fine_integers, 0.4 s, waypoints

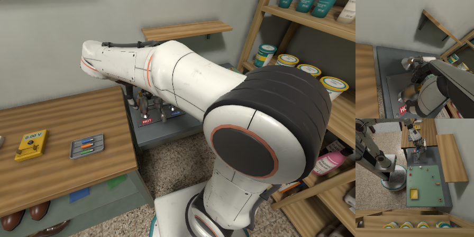R 547 143 969, -1 0 -100, 72 -69 0, 61, tips 21 25 176, 34 107 178, 9 108 178, -14 57 94, -31 55 85. Base. Head -17 49. Camera 16 134 1416, 63 -20 -75, -30 -96 0
54707,14343,96855,28885,12298,-106,6109,2143,2514,17631,3366,10726,17839,929,10780,17789,-1409,5691,9350,-3056,5537,8466,0,0,0,-3002,8486

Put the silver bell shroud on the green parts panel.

54648,14363,96783,28881,12298,-93,5905,2143,2762,17632,3365,10428,17838,928,10532,17787,-1414,5682,9350,-3029,5542,8473,-5,4,-1,-2997,8489
